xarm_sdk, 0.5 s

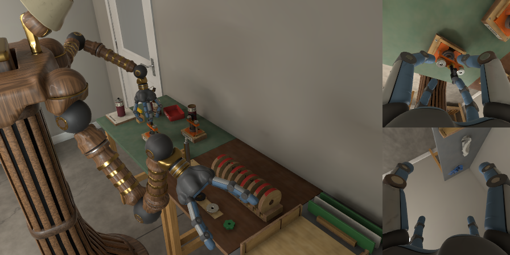R 369 -831 432, 37 -73 -57, 39 -44 81, 195, tips 0 -110 179, 109 0 179, 0 109 179, -109 0 179. L 546 355 157, -2 -20 -98, 99 -11 0, 80, tips 0 50 179, 50 0 179, 0 -50 179, -50 1 179. Base. Camera 15 -1404 1131, 36 78 -51, 89 -46 -7
right.set_servo_cartesian([369.0, -831.3, 432.0, 125.2, 7.3, 31.6])
right.set_gripper_position(850)
right.move_thumb(0.0, -109.6, 178.9)
right.move_index(109.4, 0.0, 179.0)
right.move_middle(0.0, 109.5, 179.0)
right.move_ring(-109.4, 0.0, 179.0)
left.set_servo_cartesian([545.7, 354.8, 157.1, -180.0, 11.7, 83.4])
left.set_gripper_position(348)
left.move_thumb(0.0, 49.7, 178.8)
left.move_index(49.7, 0.1, 178.7)
left.move_middle(-0.4, -49.9, 178.7)
left.move_ring(-49.7, 0.6, 179.1)
base.move(0.0, 0.0, 0.0)

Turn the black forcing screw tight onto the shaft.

right.set_servo_cartesian([368.8, -833.1, 430.6, 125.2, 7.3, 31.6])
right.move_middle(0.0, 109.4, 179.0)
left.set_servo_cartesian([521.8, 399.2, 157.4, -180.0, 11.8, 97.2])
left.move_thumb(0.0, 49.4, 179.0)
left.move_index(50.3, 0.1, 179.3)
left.move_middle(-0.4, -50.5, 178.9)
left.move_ring(-49.1, -0.9, 178.4)
base.move(0.0, 0.1, 0.0)
